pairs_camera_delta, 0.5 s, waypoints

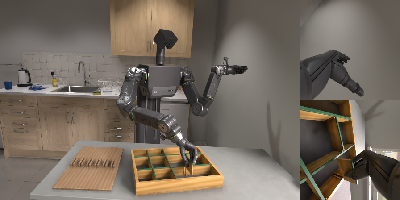R 174 286 877, 5 93 -37, 93 9 36, 2, tips 12 32 105, 17 47 105, 4 45 106, -11 42 102, -23 41 92. L 655 -217 1339, 92 9 -38, -40 21 -89, 81, tips 13 10 103, 18 -89 104, 3 -90 105, -11 -90 102, -24 -88 86. Base. Camera 578, 3 -97 -24

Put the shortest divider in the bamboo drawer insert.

R: position x=-1 y=+10 z=+2 rotation rx=+0.9 ry=+0.1 rz=-0.1 grip=-2 thumb thumb_x=+0 thumb_y=+5 thumb_z=-2 index index_x=+0 index_y=-2 index_z=-1 middle middle_x=+0 middle_y=-2 middle_z=-1 ring ring_x=+0 ring_y=-1 ring_z=+0 little little_x=+0 little_y=+0 little_z=+0 | base forward=+0 left=+0 turn_left=+0.0
